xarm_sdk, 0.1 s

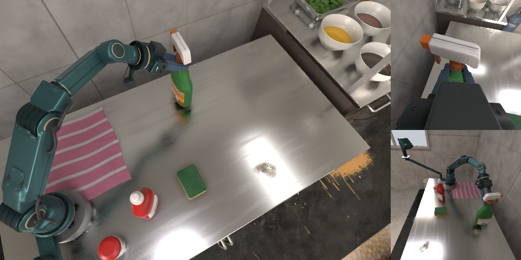R 500 211 1015, 75 10 -65, 13 -99 0, 30. Camera 303 -205 1551, 23 34 -91, 88 -47 4
arm.set_servo_cartesian([500.1, 211.1, 1015.3, 180.0, -49.6, 7.5])
arm.set_gripper_position(322)

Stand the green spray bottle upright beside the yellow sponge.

arm.set_servo_cartesian([500.3, 211.3, 1018.4, 180.0, -50.0, 7.5])
arm.set_gripper_position(3)
